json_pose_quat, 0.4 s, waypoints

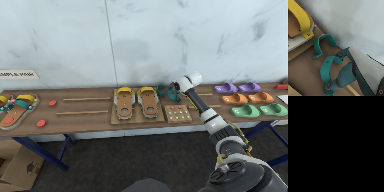R 518 -542 20, -1 -5 -100, 98 -21 0, 83, tips 15 -4 125, 23 97 126, 6 91 125, -10 42 56, -22 41 51. Base. Head -30 40. Camera 112 -47 583, 60 -38 -71, -49 -87 4
{"arm": {"position": [0.518, -0.542, 0.020], "rotation": [0.016, 0.778, 0.628, -0.018], "gripper": 0.083, "thumb": [0.015, -0.004, 0.125], "index": [0.023, 0.097, 0.126], "middle": [0.006, 0.091, 0.125], "ring": [-0.010, 0.042, 0.056], "little": [-0.022, 0.041, 0.051]}, "base": [0.000, 0.000, 0.000], "head": [-0.518, 0.698]}

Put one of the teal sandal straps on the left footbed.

{"arm": {"position": [0.516, -0.551, 0.021], "rotation": [-0.089, 0.771, 0.622, 0.105], "gripper": 0.069, "thumb": [0.014, 0.004, 0.126], "middle": [0.006, 0.083, 0.125], "ring": [-0.010, 0.043, 0.056], "little": [-0.021, 0.041, 0.051]}, "base": [0.000, 0.000, -0.001], "head": [-0.515, 0.699]}
